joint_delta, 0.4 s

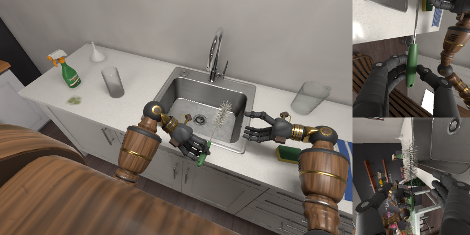R joints 26 8 71 81 -90 95, 616 -81 163, 8 96 -27, 2 -27 -96, 91, tips 0 -55 145, 23 53 147, 0 53 147, -23 53 147. L joints 4 2 108 62 -105 107, 441 51 138, -7 -83 -55, -5 -55 84, 17, tips 0 19 145, 23 -15 147, 0 -16 146, -23 -17 146. Torso joints 916. Camera 121 28 724, 58 24 -78, 38 -93 0

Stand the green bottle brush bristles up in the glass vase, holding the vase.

R499501497509501520501t500500500i500500500m500500500r500500500 L498485497495502495485t500475487i500513495m500513495r500512496
